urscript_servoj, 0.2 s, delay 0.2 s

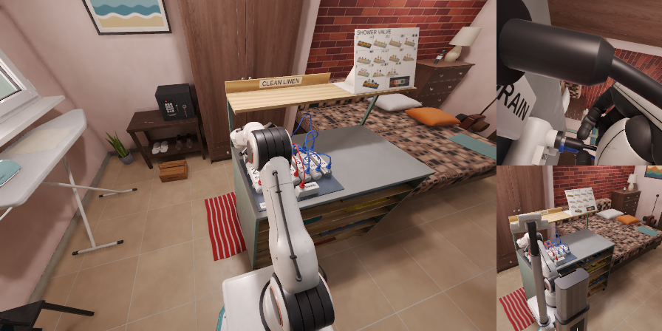R joints 1 43 81 -108 74 32, 755 -263 964, -27 -85 -45, 93 -35 10, 5, tips 16 48 151, 26 84 155, 9 64 89, -14 61 79, -32 59 72. Torso joints 470. Base. Head -15 43. Camera 23 135 1542, 71 -19 -68, -26 -97 0
servoj([0.0108, 0.7585, 1.4135, -1.8818, 1.2833, 0.5515])
rq_move(246)
set_thumb([0.016, 0.048, 0.151])
set_index([0.026, 0.084, 0.155])
set_middle([0.009, 0.064, 0.089])
set_ring([-0.014, 0.061, 0.079])
set_little([-0.032, 0.059, 0.072])
set_torso([0.470])
set_base([0.000, 0.000, 0.0000])
set_head([-0.2617, 0.7505])

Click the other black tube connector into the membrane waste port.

servoj([0.0111, 0.7473, 1.4166, -1.8842, 1.2847, 0.5504])
set_thumb([0.022, 0.047, 0.154])
set_index([0.025, 0.087, 0.157])
set_middle([0.009, 0.061, 0.099])
set_ring([-0.014, 0.058, 0.088])
set_little([-0.031, 0.056, 0.080])
